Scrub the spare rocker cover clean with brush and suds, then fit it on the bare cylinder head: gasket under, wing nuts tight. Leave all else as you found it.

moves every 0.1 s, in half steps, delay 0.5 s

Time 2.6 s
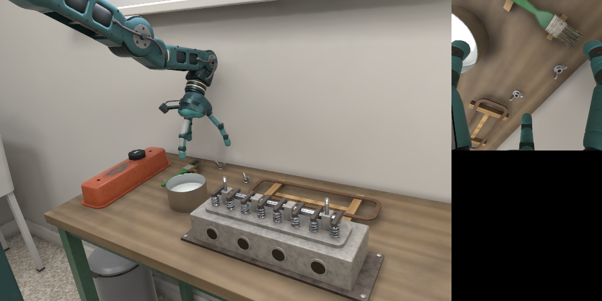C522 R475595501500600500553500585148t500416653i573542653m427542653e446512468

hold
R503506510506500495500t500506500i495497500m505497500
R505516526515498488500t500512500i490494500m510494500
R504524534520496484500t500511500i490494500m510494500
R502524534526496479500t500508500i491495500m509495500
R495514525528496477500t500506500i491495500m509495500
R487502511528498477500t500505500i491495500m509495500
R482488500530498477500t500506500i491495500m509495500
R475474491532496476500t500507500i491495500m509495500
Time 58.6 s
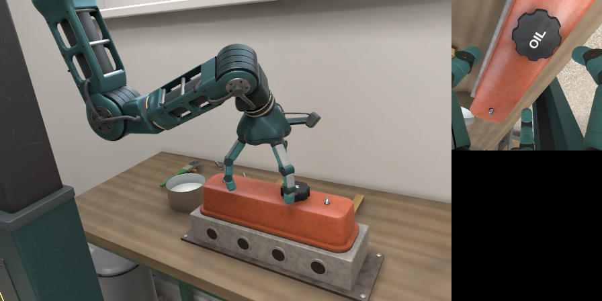C522 R516582406501600500445501417125t500429653i561535653m439535653e447543415

R488482551466432480500t500506500i490494500m510494500
R486488557468428480500t500504500i490494500m510494500
R484494559469426482500t500505500i490494500m510494500
R482502561471424484500t500506500i490494500m510494500
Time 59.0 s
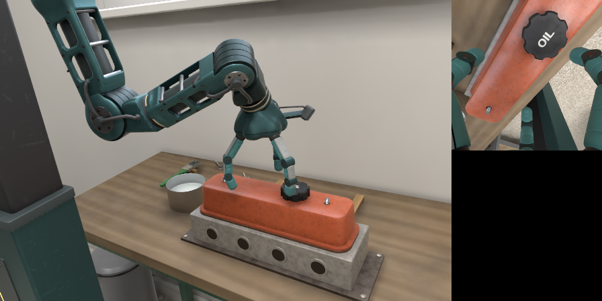C522 R516581408506600493456496410115t500435653i557533653m443533653e446543416

R483508563473424486500t500508500i490494500m510494500
R483512563475424488500t500510500i489494500m511494500
R483518563475422490500t500512500i490494500m509495500
R485520563473422492500t500512500i495497500m505497500
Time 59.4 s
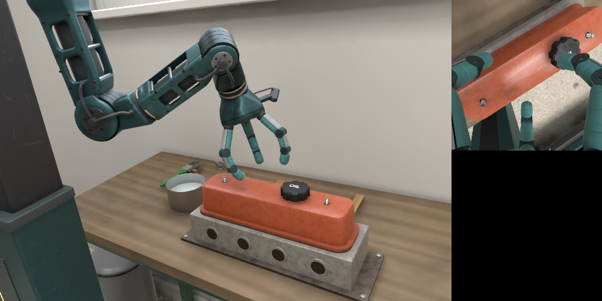C522 R513577421532592476511471405086t500445653i543525653m457525653e436545422

R485522563473422492500t500512500i497498500m503498500
R482524561475422494500t500507498i489494496m511494496
R482526561476420496500t500502500i499499500m501499500
R482526561474422496500t500502500
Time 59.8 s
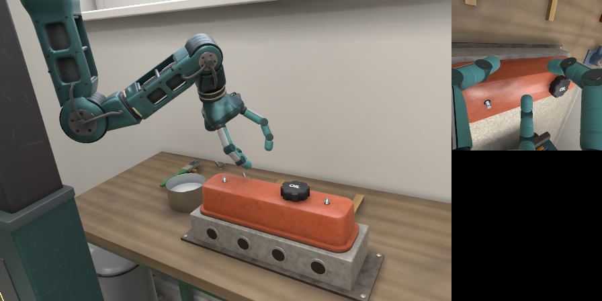C522 R510579434552584482551453428063t500454653i532519653m468518653e430545422

R483526563474422496500
R481528564474420498500
R480528562474420500500
R478528562474422500500
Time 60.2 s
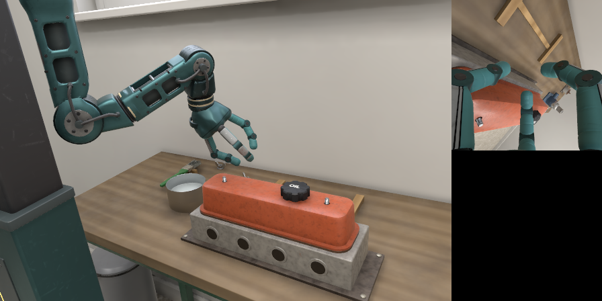C522 R507584448562578500577439480041t500467652i523513651m477513651e426545421

R478526562476422500500
R478526562476422502500
R478524562474422502500
R478522562474420500500
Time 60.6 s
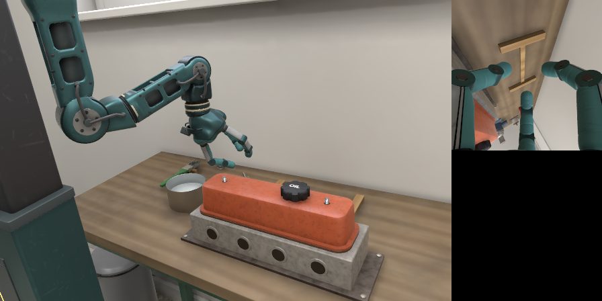C522 R503590462558579521570439539045t500469652i527516653m473515653e427545421

R481520564476420500500
R483518563476422500500
R483514563476422498500
R485512563476420498500
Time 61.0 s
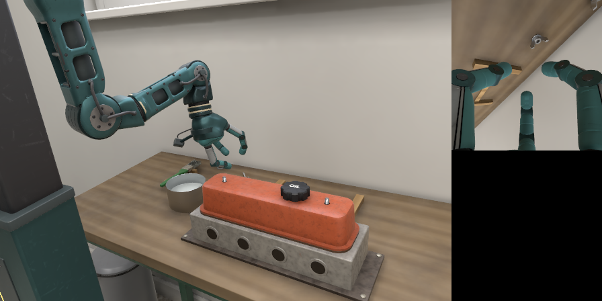C522 R498596476540585534533452581046t500469652i527516653m473515653e432545425

R485512563476420496500
R487512565475420494500
R489510565477422492500
R489510563477422492500
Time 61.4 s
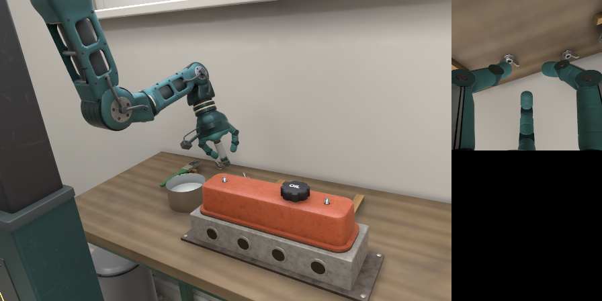C522 R493601490519592535478469593046t500469652i527516653m473515653e437544433

R490512561477424490500
R492514559479432489500
R493518543485450491500
R494520527494468494500
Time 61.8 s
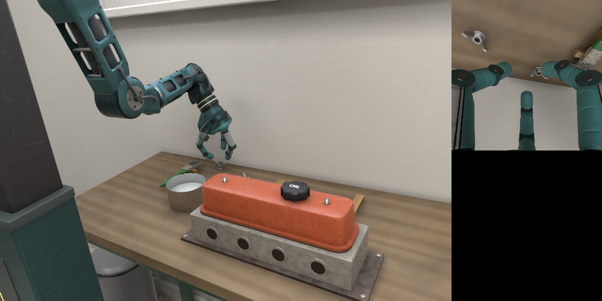C522 R489604506503598522422489561046t500469652i527516653m473515653e442541446

R497514512498482496500
R500504504
hold
R500500500500500500500
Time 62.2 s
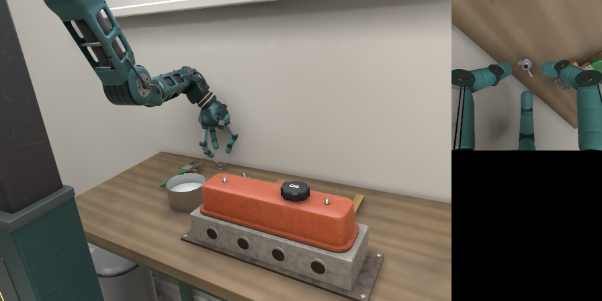C522 R487606517502600508402501520046t500469652i527516653m473515653e443537455

hold
hold
R500518500t500502500i497498500m503498500
R500536500t500504500i495497500m505497500
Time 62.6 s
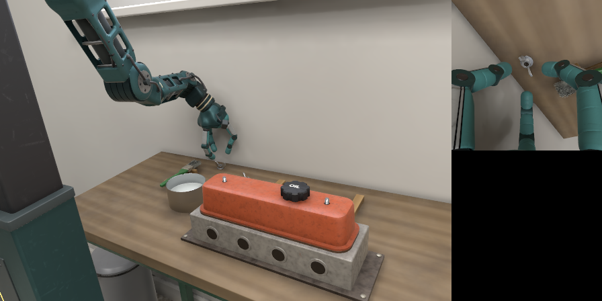C522 R487609519504600506400503508046t500469652i527516653m473515653e443536458

R502544502t500504500
R502546504t500504501i495497500m505497500
R502538504t500504501i495497500m505497500
R500526502t500505500i495497500m505497500
R500512500t500506500i495497500m505497500
Rt500506499i496498500m505497499
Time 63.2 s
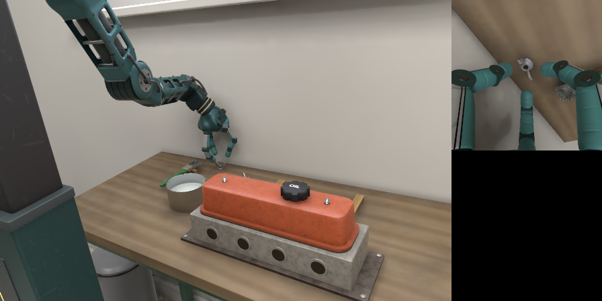C522 R487613519504600506400503508041t500471652i525514653m476514653e444535459

Rt500506499i496498500m505497499
Rt500505500i496498500m505497500
Rt500505500i501500500
Rt500505500m499500500
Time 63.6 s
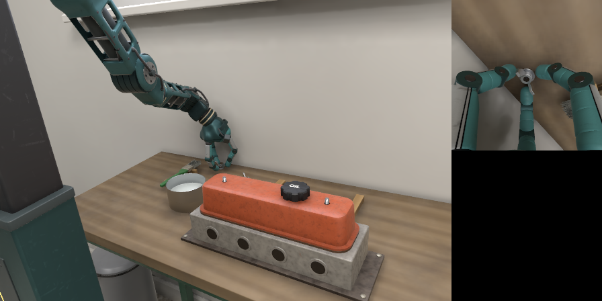C522 R487621520504600505400503508028t500477653i519511652m481511653e446532465

Rt500506500
Rt500506499
Rt500503498i498499499m504498498
Rt500505496i493496497m509495496
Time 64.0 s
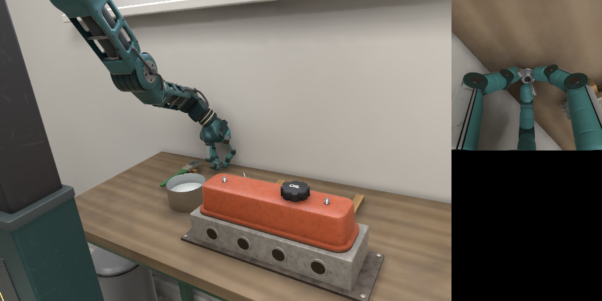C522 R487621520504600506400503508016t500484652i515509652m487508653e446532465

R498502498t500508495i489494495m512493494
R498494498m510494495
R498482498
R500464498i490494495
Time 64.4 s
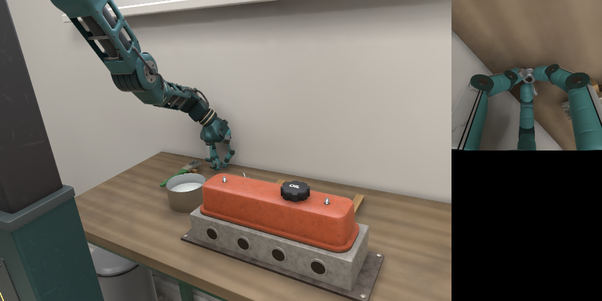C522 R487621520504600506400503508015t500488654i516509652m486508653e446532465

R498452496
R498452496
R498462496500500502500
R500480498
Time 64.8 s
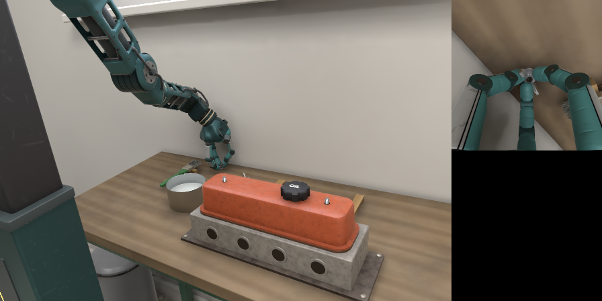C522 R487621520504600506400503509011t500489652i515509652m489506652e446532464

hold
hold
hold
hold
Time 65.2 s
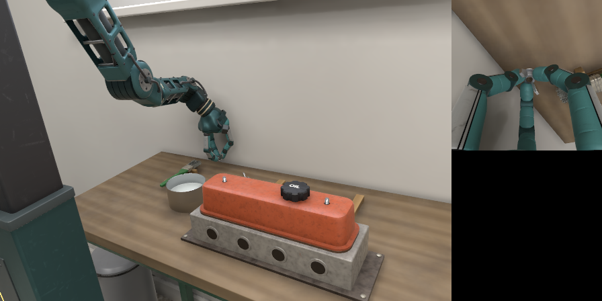C522 R487612520504600506400504509011t500489652i515509652m489506652e443536459

R503486490500504500500
R510472477500508500500
R517470461500514502500
R522474444498520502500i490493495
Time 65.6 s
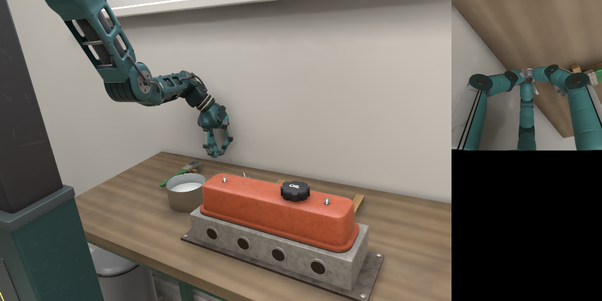C522 R487609519503600506400503509011t500489652i515509652m489506652e443536458

R531476424498526502500
R538476411498530504500t500506497i490493495m510494494
R541474407496530504500i490493495
R543472409496528502500i490493495
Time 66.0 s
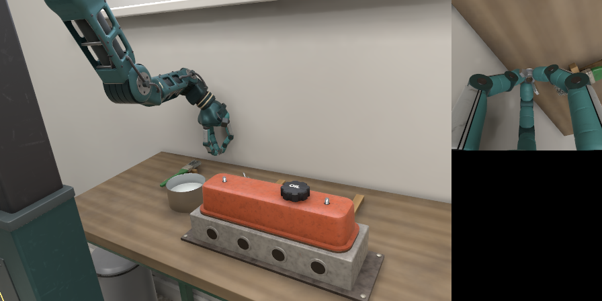C522 R488606517503600506401503512011t500489652i515509652m489506652e443537456

R546472410496528502500i490492494
R548472410496528502500i490492494
R550472410496528502500i490492494
R550470410496528502500i490492495
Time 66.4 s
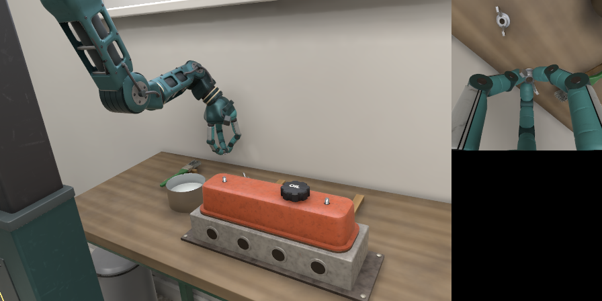C522 R494600501502600505405500530011t500489652i515509652m489506652e443540447

R548470410496526500500i490492495
R548470410498526500500i490492494m510493494
R546472410498528502500i490492494
R543472409498528502500i490492494
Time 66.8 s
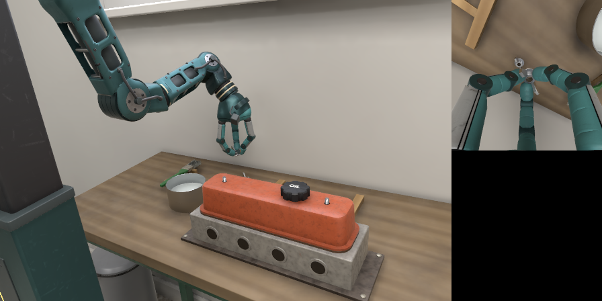C522 R504594481501600503413499550011t500489652i515509652m489506652e444542439

R541474407498526500500i490492494m510493494
R541474407498526500500i490492494m510493494
R541474407498526500500i490492494m510493494
R539474407498526500500t500506498i491492495m510493494
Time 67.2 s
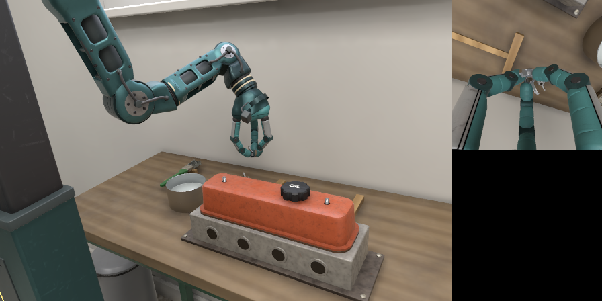C522 R515588461500600501426499567011t500489652i515509652m489506652e448542435

R539474405498526498500i491492495m510493494
R539474405498526498500i491491494m510493494
R537476405498526498500i491491494m510493494
R537478403500528498500i491491495m510493494
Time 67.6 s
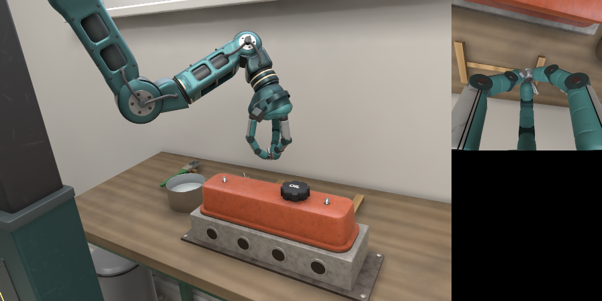C522 R524582440499600501441498581011t500489652i515509652m489506652e455541432

R535484403502530498500i491491495m510493494
R533490409502530498500i491491495m510493494
R523504432502522498500i491491494m510493494
R511516459502512500500i491491494m510493494
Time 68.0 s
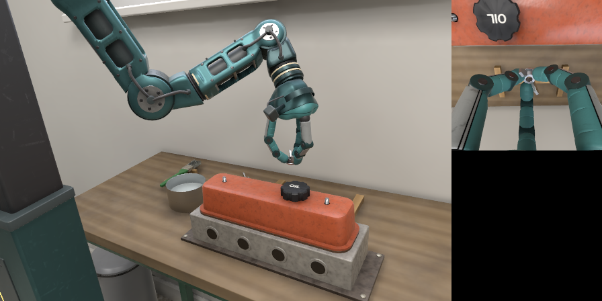C522 R533576419499600501458499591011t500488652i515509652m489506652e464538427

R505514482500506500500i491491494m510493494
R502506496i491491494m510493494
R500500500i491491494m510493494
Ri491491494m510493494
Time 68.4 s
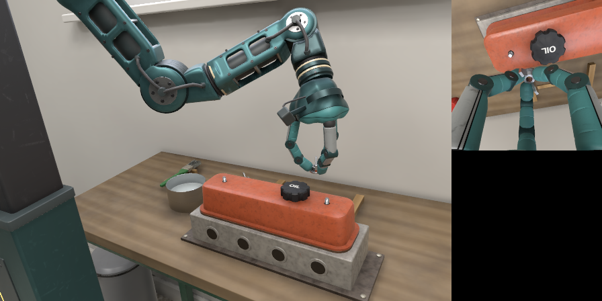C522 R541572398500600503480498598011t500488652i515509652m489506652e474533419

Ri491491494m510493494
Ri491491494m510493494
R500502500i491491494m510493494
R500516502498500500500i491491494m509493494
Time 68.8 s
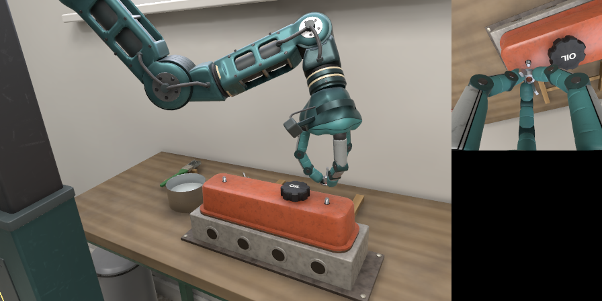C522 R543575392501600504486497599011t500488652i515509652m489506652e476531416

R500530504496502500500i491491494m509493494
R502532502i491491494m509493494
R502528502498500500500i491490495m509493495
R500524502i491490495m509493495
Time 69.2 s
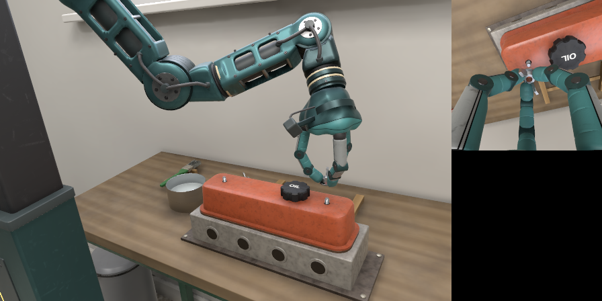C522 R543575392501600503485497599011t500488652i515509651m489506652e476531416

R500520500i491490494m509493494
R498514500500506500500i491490494m509493494
R498508500500514500500i491490494m509493494
R500504498500526500500i491490494m509493494
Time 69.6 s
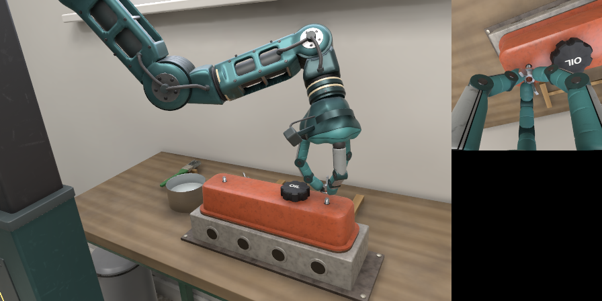C522 R543581393501600501486499599011t500488652i515509651m489506652e475531417

R500502498500534502500i491490494m509493494
R498502498500538502500i491490494m509493494
R498502498500540500500i491490494m509493494
R498500498500540500500i491490494m509493494
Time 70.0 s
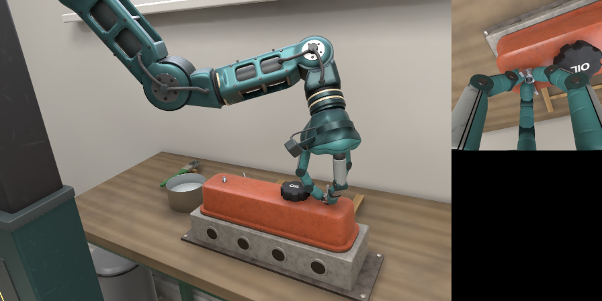C522 R543584393501600501488499599011t500489652i515509652m489506652e475532417

R498500498500538500500i491490495m509493495
R498500498500534500500i491490495m509493495
R498500498500528500500i491490494m509493494
R498502498500516502500i491490494m509493494
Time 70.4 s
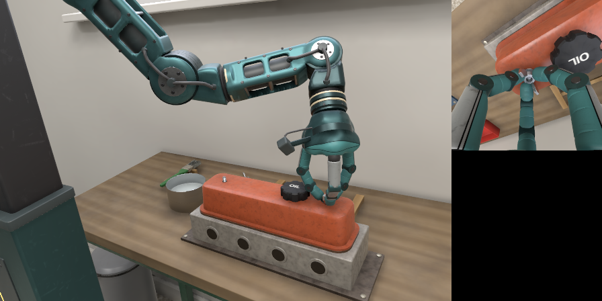C522 R543585393500600501511499599011t500489652i515509652m489506652e479529417

Ri491490494m509493494
Ri491490494m509493495
R498500498500500500500i491490494m509493495
Ri491490494m509493495
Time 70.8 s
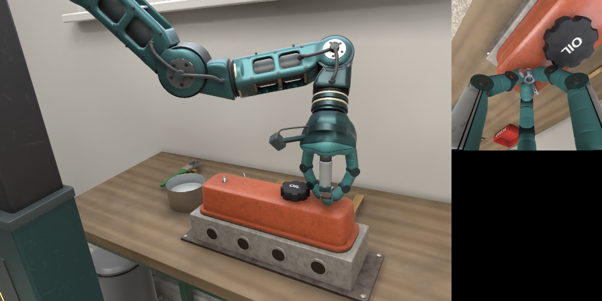C522 R543585393501600501539499592011t500489652i515509652m489506652e483526416

Rt500505498i493492496m507494496
Rt500502499i498497499m502498499
Rt500499500i501500500m499500500
R500498500t500498500i501501500m499501500
R498498500t500497500i501501500m498501500
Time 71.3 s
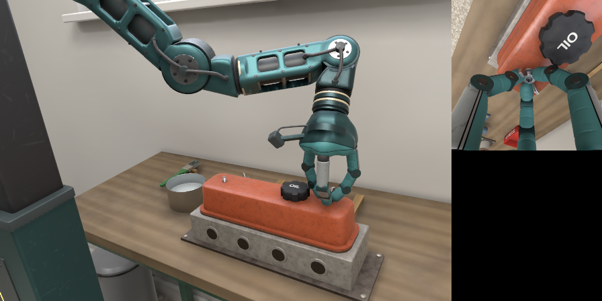C522 R543585392500600501546499589012t500489652i515509652m489506652e485524416

R494498502t500497500i502501500m498501500
R490496503498500500500t500492500i505503500m495503500
R488494505t500485500i510506500m490506500
R488494505t500482499i510506500m487507499
R492496505t500488499m492505500
Rt500498500i509505502m497502500
Rt500503501i510506503
